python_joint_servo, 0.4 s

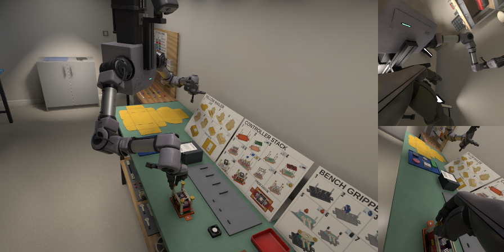R joints 19 43 90 82 -107 -82, 442 -423 89, 1 0 -100, -7 100 0, 10, tips 15 34 125, 22 59 126, 5 60 125, -11 40 66, -27 37 59. L joints -11 53 138 158 -36 -166, 359 107 349, 74 -64 18, 65 65 -39, 96, tips 15 12 123, 26 -105 124, 5 -106 125, -16 -106 122, -40 -102 103. Torso joints 471. Base. Camera 694 -1106 727, -26 86 -44, 95 32 7
right.servo_j([0.328, 0.746, 1.566, 1.427, -1.863, -1.429])
right.gripper.move(0.010)
right.move_thumb(0.015, 0.034, 0.125)
right.move_index(0.022, 0.059, 0.126)
right.move_middle(0.005, 0.060, 0.125)
right.move_ring(-0.011, 0.040, 0.066)
right.move_little(-0.027, 0.037, 0.059)
left.servo_j([-0.194, 0.918, 2.415, 2.761, -0.635, -2.903])
left.gripper.move(0.096)
left.move_thumb(0.015, 0.012, 0.123)
left.move_index(0.026, -0.105, 0.124)
left.move_middle(0.005, -0.106, 0.125)
left.move_ring(-0.016, -0.106, 0.122)
left.move_little(-0.040, -0.102, 0.103)
torso.move(0.471)
base.move(0.000, 0.000, 0.000)

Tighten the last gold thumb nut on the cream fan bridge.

right.servo_j([0.284, 0.778, 1.611, 1.443, -1.781, -1.343])
right.gripper.move(0.000)
right.move_thumb(0.017, 0.054, 0.118)
right.move_index(0.021, 0.051, 0.122)
right.move_middle(0.005, 0.049, 0.121)
right.move_ring(-0.011, 0.040, 0.062)
right.move_little(-0.027, 0.037, 0.056)
left.servo_j([-0.195, 0.920, 2.415, 2.763, -0.635, -2.905])
